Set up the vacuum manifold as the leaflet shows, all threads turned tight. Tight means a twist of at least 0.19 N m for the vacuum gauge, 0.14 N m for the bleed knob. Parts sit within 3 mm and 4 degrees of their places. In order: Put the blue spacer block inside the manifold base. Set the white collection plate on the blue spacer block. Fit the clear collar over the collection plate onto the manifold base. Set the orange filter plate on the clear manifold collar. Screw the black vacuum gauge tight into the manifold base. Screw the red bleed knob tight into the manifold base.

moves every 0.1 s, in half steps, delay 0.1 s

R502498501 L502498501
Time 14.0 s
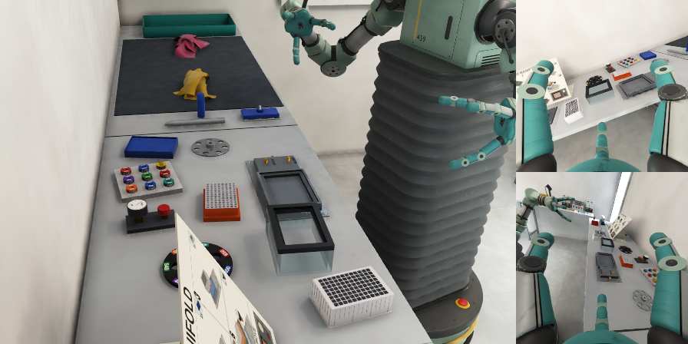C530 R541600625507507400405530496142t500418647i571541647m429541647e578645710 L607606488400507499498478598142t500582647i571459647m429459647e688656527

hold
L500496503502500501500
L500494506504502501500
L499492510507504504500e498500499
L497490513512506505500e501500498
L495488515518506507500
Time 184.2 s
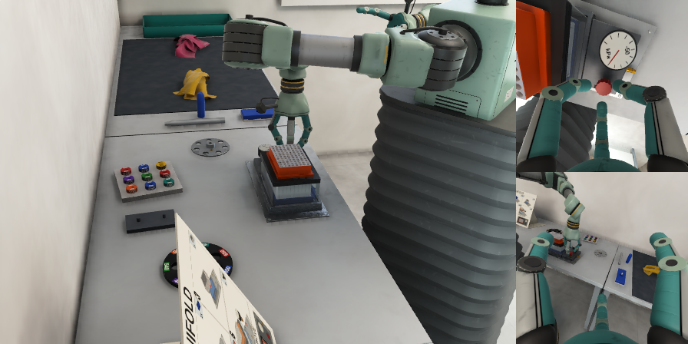C530 R592600634412507453457530585142t500418647i571541647m429541647e686645634 L529656555501599486417508555038t500526646i523487647m477486647e501572502

L502522500486500499500
hold
hold
hold
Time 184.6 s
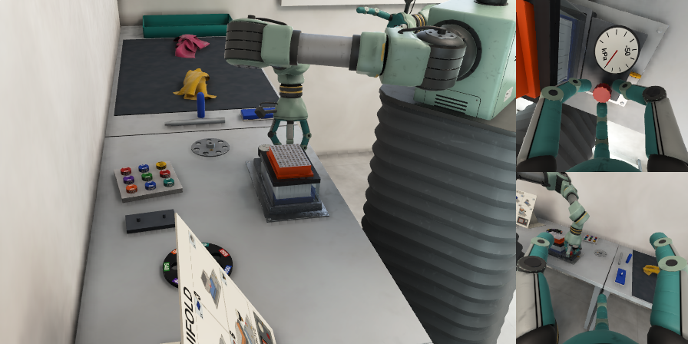C530 R592600634412507453457530585142t500418647i571541647m429541647e686645634 L529659556502597477417514554038t500526646i523487647m477486647e502574510

hold
hold
Lt500492500i493504500m508505500
Lt500488500i489506500m511506500
Lt500489500i490506500m510506500
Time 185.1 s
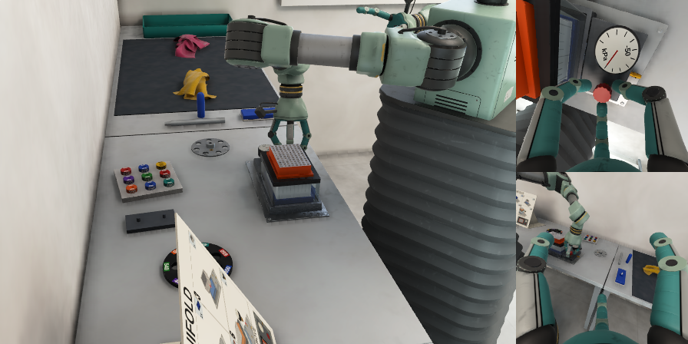C530 R592600634412507453457530585142t500418647i571541647m429541647e686645634 L529659556502597478417514554034t500525647i522488647m478487647e502574510

Lt500495497i494504496m506504496
L503500497t500486491i482511487m518511487
Lt500477485i472517477m528516477
Lt500475485i471516478m528516478
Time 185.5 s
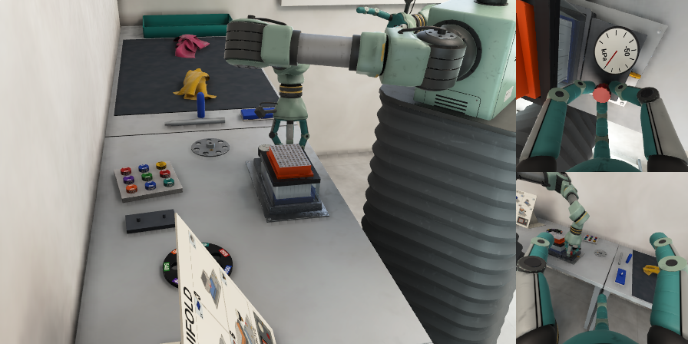C530 R592600634412507453457530585142t500418647i571541647m429541647e686645634 L529660556501597478417514554023t500521647i517491646m484491646e502574510

hold
Lt500479488i474515481m525515482
Lt500484492i480512487m519512488
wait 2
L502496499500514500500
L502496499500530500500
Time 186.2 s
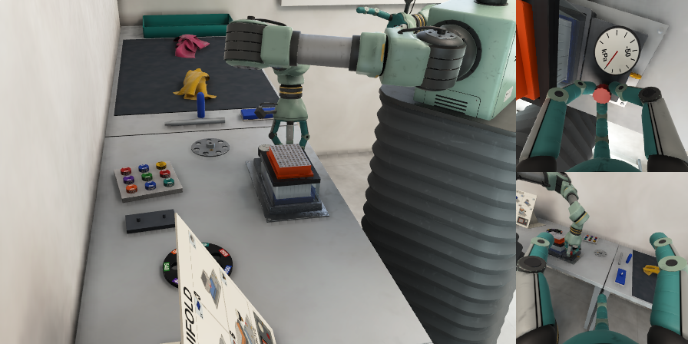C530 R592600634412507453457530585142t500418647i571541647m429541647e686645634 L529660555501597478417514554022t500520646i516491646m484491646e502574510

L502496499500542500500
L502496499500546500500t500480490i478515485m523513485
L504496499500546502500t500478488i476517482m526513482
L504496499500542502500t500476486i474520479m530514479
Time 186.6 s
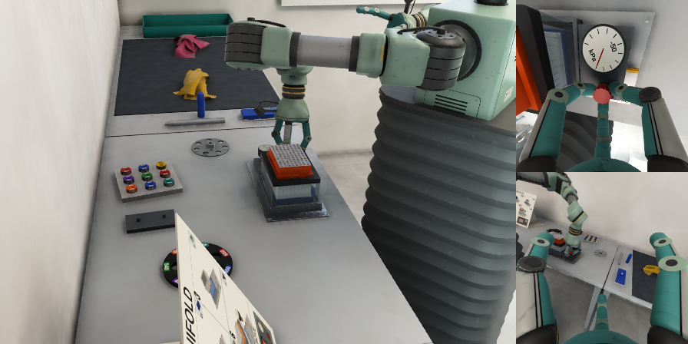C530 R592600634412507453457530585142t500418647i571541647m429541647e686645634 L529660555496598478432513572022t500520646i515489645m483493645e502575510

L504496499500532500500i475520479
L502496499500520500500i475521479
L502496499500514500500i476521479m530512479
L502496500500512500500
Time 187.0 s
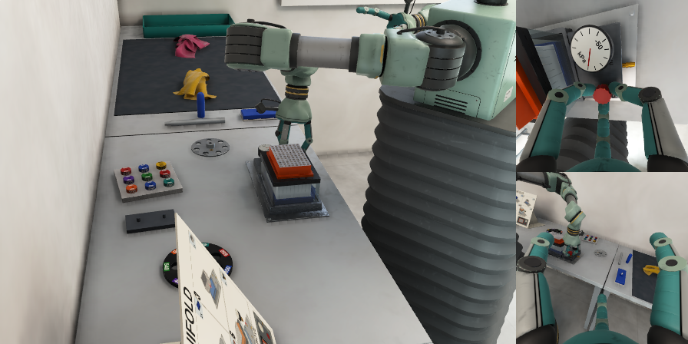C530 R592600634412507453457530585142t500418647i571541647m429541647e686645634 L529660555492598479446513583022t500520645i514489645m483494645e502576510

L502496500500512500500
L502496500500510500500i476522479m530511480
L502496499500510500500
L502496499498510500500i477523479
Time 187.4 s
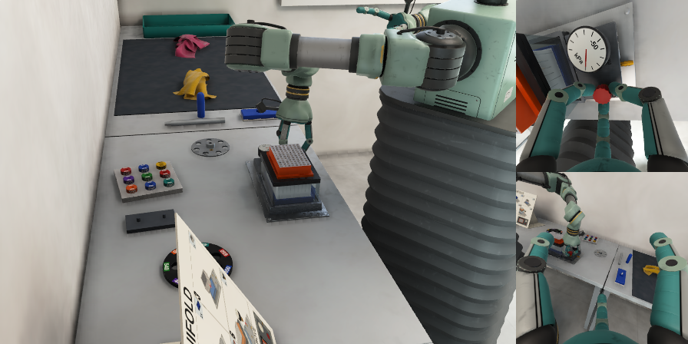C530 R592600634412507453457530585142t500418647i571541647m429541647e686645634 L529660555491598480452513586021t500520645i514489645m483494645e502576510

L504496499498510500500
L502498499500498500500i477524479m531510480
hold
hold
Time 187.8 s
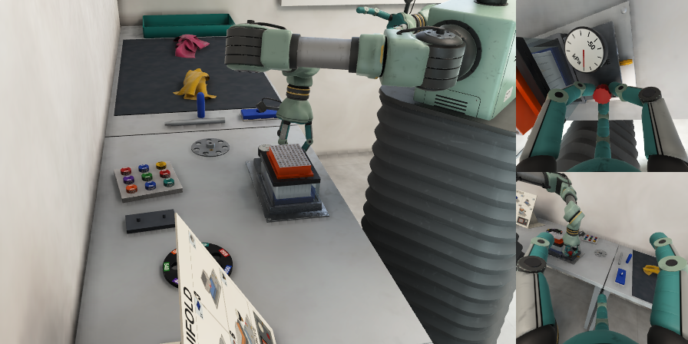C530 R592600634412507453457530585142t500418647i571541647m429541647e686645634 L529660555490598480453513587021t500520645i515489645m483493645e502576511

Li477525478
hold
L500498498500498500500t500484492i482515487m520508489
L500498498500488500500t500496498i496504498m505502498
L500498498500480500500t500501500i501499500m499500500
Lt500502500i502499500m498499500
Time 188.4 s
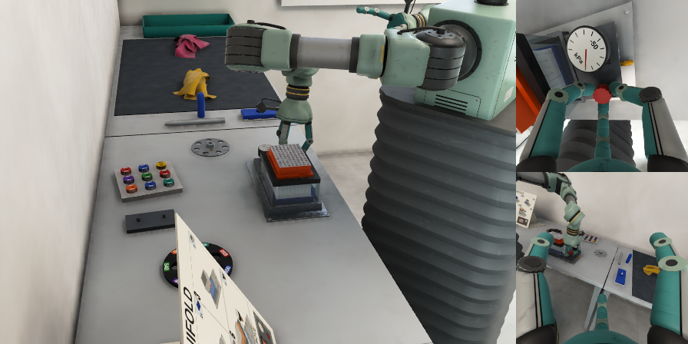C530 R592600634412507453457530585142t500418647i571541647m429541647e686645634 L529660555491598480450513586023t500521645i515489645m483493645e502576510

L500492498500492500500t500503500i502498500m498499500
L500478498m498499500
L500460498i501499500
L500446498i503499500m498498500
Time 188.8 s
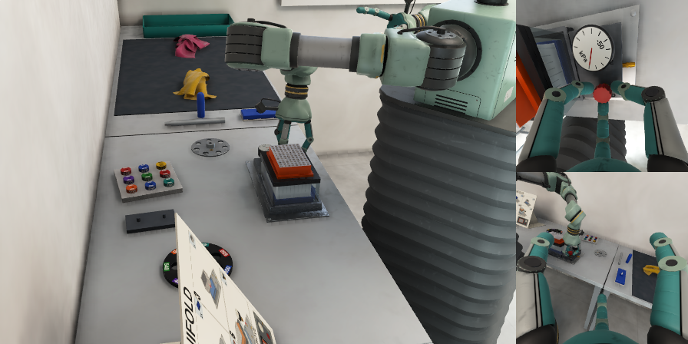C530 R592600634412507453457530585142t500418647i571541647m429541647e686645634 L529659555493598479444513582029t500524646i518487646m480491646e502575510

L500438498i504500500m498497500
L500436498t500501501m498497501
L500438498502500500500i502500501
L501446496507500498500t500501501
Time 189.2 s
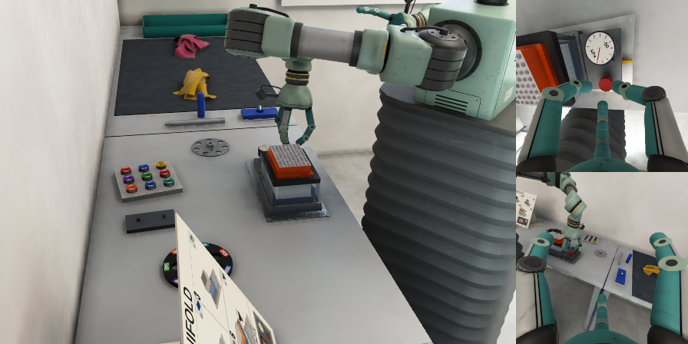C530 R592600634412507453457530585142t500418647i571541647m429541647e686645634 L529649555493598480444513582034t500525646i521487646m478489646e502567509

L501454496514500495500t500501500m499499500
L500466494523500491500i501500500
L500476494527500490500
L500486494525500492500
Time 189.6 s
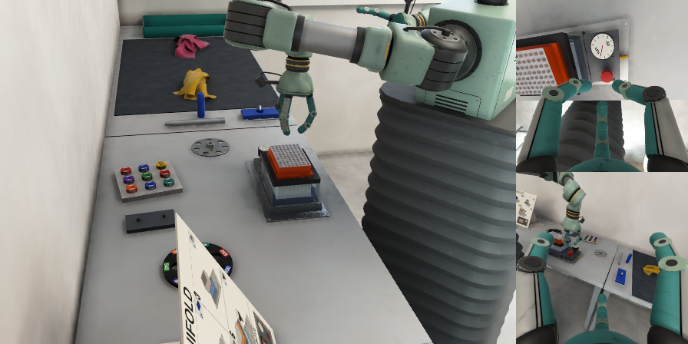C530 R592600634412507453457530585142t500418647i571541647m429541647e686645634 L529641555495599487444508583036t500526646i522487647m477487646e502563502

L499490496518500492500
hold
hold
hold
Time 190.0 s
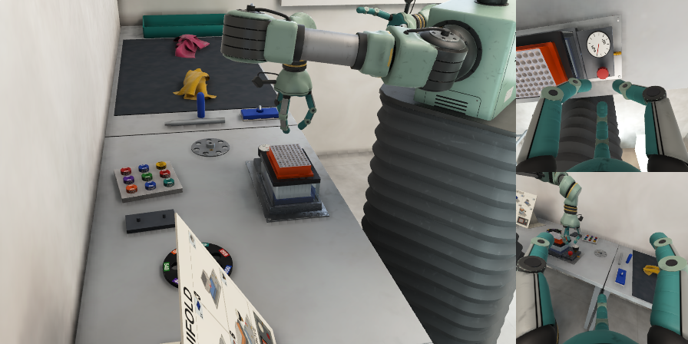C530 R592600634412507453457530585142t500418647i571541647m429541647e686645634 L529639555500600500444500583037t500526646i523487647m477487646e501566492

hold
L506482518509500506500t500502500i502499500m498499500
L506464541516500510500t500511500i509495500m491494500
L509442570527500517500t500519500i516491500m484490500
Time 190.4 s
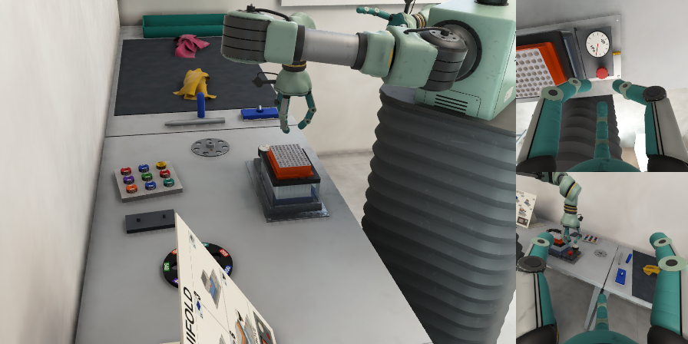C530 R592600634412507453457530585142t500418647i571541647m429541647e686645634 L529638556499600500444499583038t500527646i523487647m477487646e501565492

L511432587530500520500t500524500i521488500m479488500
L511426596533500523500t500525500i523486500m477487500
L510428591531500522500t500525500i524486500m476486500
L508440574526500519500t500527500i524486500m476486500
